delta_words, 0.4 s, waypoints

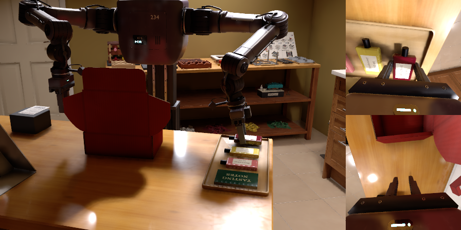R -405 395 1297, 0 100 0, -18 0 -98, 29. L 260 502 1264, 23 97 -6, 24 0 97, 57. Base. Camera 1445, 0 31 95, 100 0 0

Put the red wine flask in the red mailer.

R away 1 L left 7 up 29 near 3 tipaway 0 close 7 B500500500
